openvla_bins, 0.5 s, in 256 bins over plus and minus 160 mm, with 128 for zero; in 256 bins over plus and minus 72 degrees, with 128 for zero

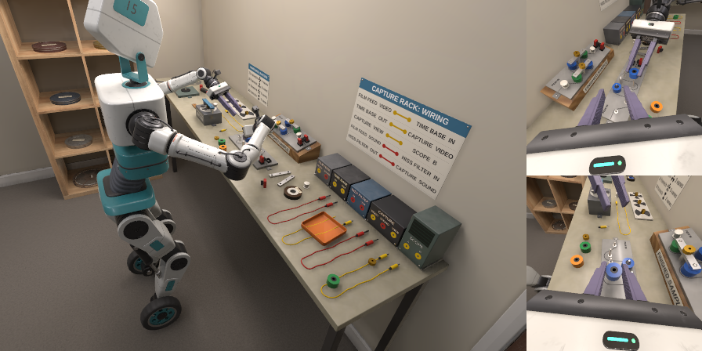R -70 -192 1533, -32 8 95, 93 -15 32, 36. L -136 -330 1600, 66 75 1, -52 46 -72, 45. Base. Camera 818, 7 -82 -57

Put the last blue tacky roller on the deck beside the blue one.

122 131 137 128 125 126 0 128 128 128 128 128 128 89 128 128 128
